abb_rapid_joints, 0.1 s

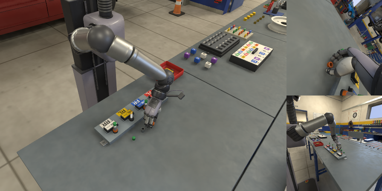R joints 121 17 40 98 97 81 -34, 498 -132 863, 0 0 -100, 18 -98 0, 25, tips 13 21 104, 20 59 105, 5 58 105, -8 34 56. Torso joints 714. Base. Camera 830 -577 1524, -49 55 -68, 72 69 4
MoveAbsJ [121.5,16.5,39.7,98.1,96.9,80.6,-33.7], vmax, fine, tool0;
g_MoveTo 25.2;
Set_thumb [13.0,20.6,104.5];
Set_index [19.7,58.6,105.1];
Set_middle [5.0,58.1,104.9];
Set_ring [-8.3,33.8,55.8];
Set_torso [714.3];
Set_base [0.0,0.0,0.0];

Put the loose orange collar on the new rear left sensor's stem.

g_MoveTo 17.9;
Set_thumb [13.0,24.6,104.5];
Set_index [19.7,54.5,105.1];
Set_middle [5.0,54.1,104.9];
Set_ring [-8.2,33.8,56.0];
